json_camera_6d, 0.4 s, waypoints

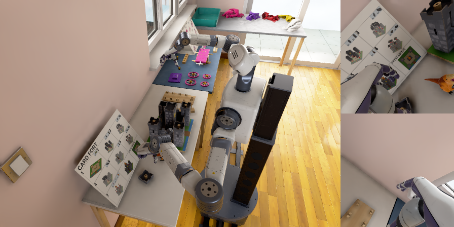R -6 -354 1614, 2 75 66, -97 -14 19, 96, tips 15 -13 123, 24 104 125, 6 106 125, -10 40 66, -21 39 60. L -116 233 1176, 2 76 65, 85 33 -41, 73, tips 15 -3 124, 24 -91 125, 6 -91 125, -10 -40 66, -21 -39 59. Base. Camera 1060, -2 -76 -65
{"right": {"position": [-0.006, -0.354, 1.614], "rotation": [-0.234, 0.641, -0.731, -0.972, -0.141, 0.188], "gripper": 0.096, "thumb": [0.015, -0.013, 0.123], "index": [0.024, 0.104, 0.125], "middle": [0.006, 0.106, 0.125], "ring": [-0.010, 0.040, 0.066], "little": [-0.021, 0.039, 0.060]}, "left": {"position": [-0.116, 0.233, 1.176], "rotation": [0.525, -0.566, 0.636, 0.851, 0.330, -0.409], "gripper": 0.073, "thumb": [0.015, -0.003, 0.124], "index": [0.024, -0.091, 0.125], "middle": [0.006, -0.091, 0.125], "ring": [-0.010, -0.040, 0.066], "little": [-0.021, -0.039, 0.059]}, "base": [0.000, 0.000, 0.000]}

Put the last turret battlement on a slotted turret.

{"right": {"position": [-0.006, -0.354, 1.614], "rotation": [-0.234, 0.642, -0.730, -0.972, -0.140, 0.188], "gripper": 0.096, "thumb": [0.015, -0.013, 0.123], "index": [0.024, 0.106, 0.124], "middle": [0.006, 0.107, 0.125], "ring": [-0.010, 0.041, 0.065], "little": [-0.021, 0.039, 0.060]}, "left": {"position": [-0.131, 0.302, 1.168], "rotation": [0.569, -0.547, 0.614, 0.822, 0.363, -0.439], "gripper": 0.074, "thumb": [0.015, -0.003, 0.124], "index": [0.024, -0.092, 0.125], "middle": [0.006, -0.091, 0.125], "ring": [-0.010, -0.040, 0.066], "little": [-0.021, -0.039, 0.059]}, "base": [0.000, 0.000, 0.000]}
